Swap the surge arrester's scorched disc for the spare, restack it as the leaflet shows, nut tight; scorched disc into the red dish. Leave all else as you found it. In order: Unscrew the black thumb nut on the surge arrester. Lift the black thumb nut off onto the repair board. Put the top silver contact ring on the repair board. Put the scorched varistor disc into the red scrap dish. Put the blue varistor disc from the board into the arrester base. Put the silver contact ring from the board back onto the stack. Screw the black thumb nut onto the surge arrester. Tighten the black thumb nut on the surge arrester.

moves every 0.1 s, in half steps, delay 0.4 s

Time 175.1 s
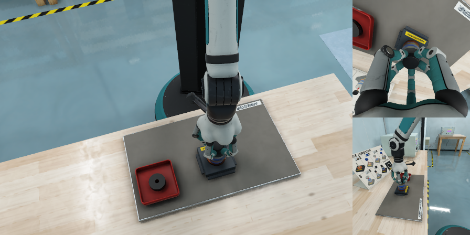C558 R518679343500600500594500466031t500475646i523493646m513519646r487519646l477493646e517544415

R498496504500604500500
R499496506500604500500
R499496506500604500500
R499496506500604500500
R501496506500604500500t500514493r511481488l523504487
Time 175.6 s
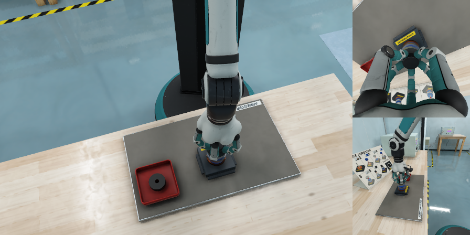C558 R517679342500600500526500403031t500475646i522493646m513519646r487519646l477493646e517544415

R501496506500604498500
R501496506500604498500
R501496506500604500500
R500496504500604500500
R500496504500604500500
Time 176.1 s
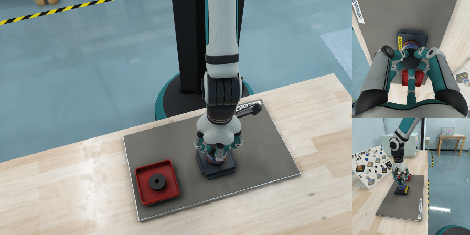C558 R517679342500600500435500424032t500475646i523493646m513519646r487519646l477494646e517543415

R502496504500604500500
R502496504500602500500
R502496504500596498500
R502496504500588498500m486484489r508480488l523502488
R500496502500568500500
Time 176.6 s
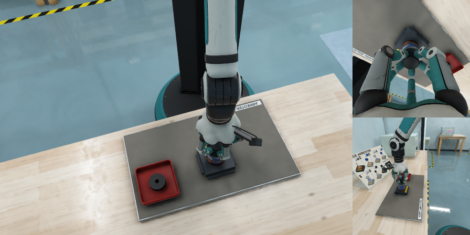C558 R517679343500600500401500510031t500475646i523493646m514519646r488519646l477494646e517543415

R500496502500546500500i479509488m484486489l523500489
R500496502500524500500
R500496502500510500500i480511488m483487489r506479489l523499489
hold
Ri480512488l523498488
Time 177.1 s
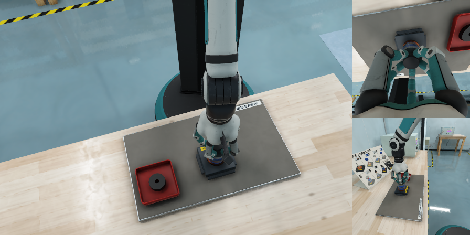C558 R517679343500600500435500576031t500475646i523490646m516517646r489520646l477495646e517544415

R500496502500506498500t500515492i479513487m482486488r506478488l524498487
R500496502500528498500l525498487
R500496502500548500500m481486488l525498487
R500496502500552500500r506477488
R500496502500544500500i479514487l525497487
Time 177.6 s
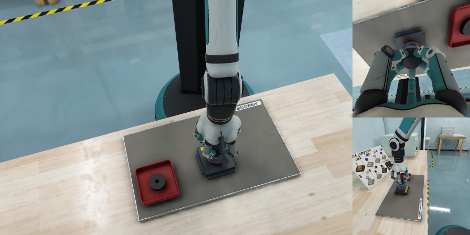C558 R517679343500600500440500580031t500475646i523491646m515518646r489519646l477495646e518543415

R500496502500528500500
hold
Ri479515486m480487488r505477487l525495487
hold
Rt500512494i483509490m488488491r507485491l519500490
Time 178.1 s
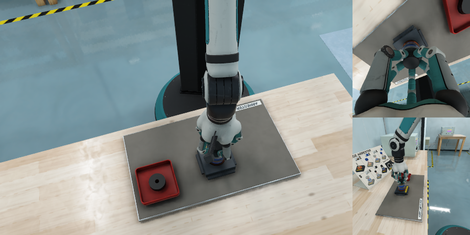C558 R517679343499600500471500596031t500475646i523490646m515517646r489519646l477495646e518543415

R500494500t500504498i494504497m495497497r501494497l507499497
Rt500499500i500500501m500501500r499500500l499500500
R498492500i500501500r499500500
R498492502t500499500i501500500m499501500
R498492502t500499500r499499500l500499500
R498490502t500497499i502500499m501502499r498501499l498498499
R498478502t500493500i507499499m503507499r494506499l492496499
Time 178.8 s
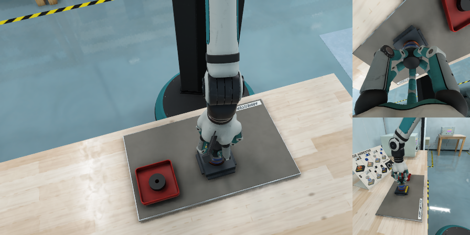C558 R517679343499600500473500596035t500474646i524489647m518518646r489521646l476496646e518543415

R498464502t500490500i510498499m506511499r490510499l489495500
R498452502t500488501i512498500m506512501r490511501l488494501
R498446504t500488501i512498501m507511501r491510501l488495501
R498440504496500498500t500488501i512497501m506510501r493509501l489495501
R498438504490500499500t500488500i512497500m507510500r493509500l488496500
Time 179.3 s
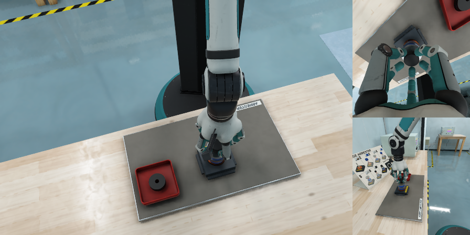C558 R517675343499600500474500597043t500469646i528489646m519523645r485524646l472493646e518542416

R498438504484500500500t500488500i512496500m507510500r493510500l488496500
R498440504478500500500t500488500i512496500m507510500r492510500l488496500
R498442504474500499500t500488500i512496500m507510500r492510500l488496500
R499446506470500499500t500489500i511496500m507510500r492510500l489496500
R499452506468500499500t500489500i511496500m507510500r493510500l489496500
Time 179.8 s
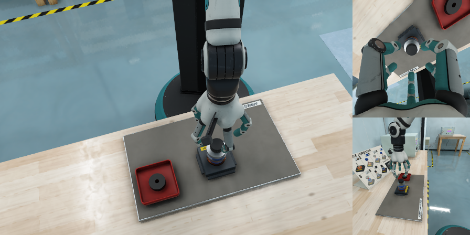C558 R517660343500600495474505596081t500450647i545485647m528538646r472538647l455485647e517534424

R498458504468500499500t500489500i511496500m507510500r493510500l489496500
R498464504470500501500t500488500i512497500m507510500r493510500l488496500
R498470504470500501500t500488500i512497500m507510500r493510500l488496500
R498478504474500499500t500489500i511497500m507510500r493509500l489497500
R498486504478500498500t500491500i511496499m507509500r493509500l489497499
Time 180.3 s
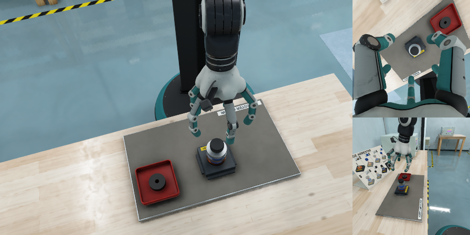C558 R518646343500595468474531592116t500433647i562479647m539553647r461553647l438480647e518523440

R496494504484500500500t500492500i511496499m507509499r493509499l489497499
R498496504488500501500m505506500r495507500
R498498502t500495500
hold
hold
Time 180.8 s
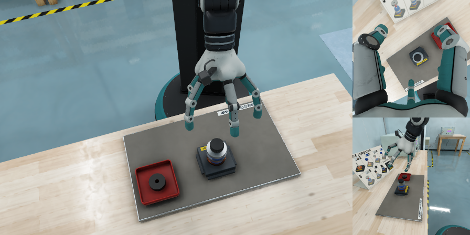C558 R518640343500585448474550583149t500417647i578475647m548567647r452566647l422475647e518518450

Rr501499500
Rt500501500
hold
hold
hold
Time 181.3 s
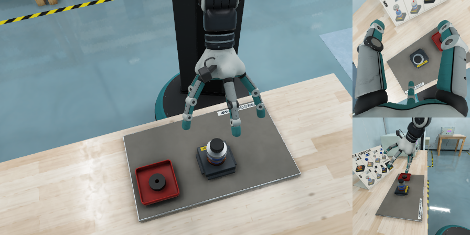C558 R518640343499583444474554580158t500409647i586472646m553573647r446573647l414472646e518517451

hold
hold
hold
hold
hold
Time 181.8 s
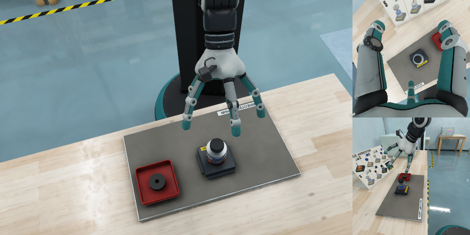C558 R518640343499583444474554580158t500410647i586472646m553573647r447572647l414472646e518517451

done
